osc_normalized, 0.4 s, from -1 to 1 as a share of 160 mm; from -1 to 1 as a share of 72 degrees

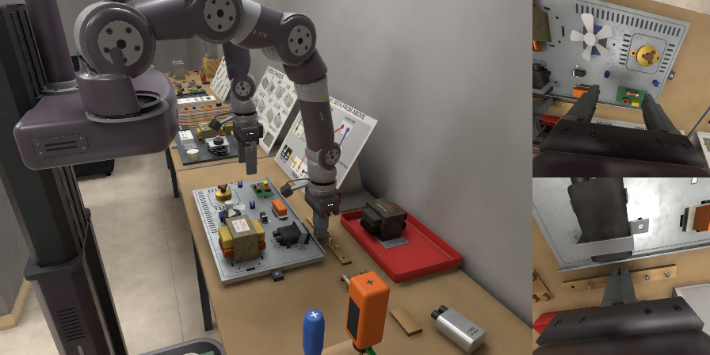R 464 -113 4, 1 0 -100, -1 100 0, 3. L 336 107 123, 0 0 -100, 0 100 0, 75. Base. Camera 92 -836 568, 27 85 -45, 95 -32 -3

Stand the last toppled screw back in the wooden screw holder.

[0.000, 0.000, 0.000, 0.000, 0.000, -0.001, 0.67, 0.000, 0.000, 0.000, 0.000, 0.000, 0.000, -0.60, 0.000, 0.000, 0.000]
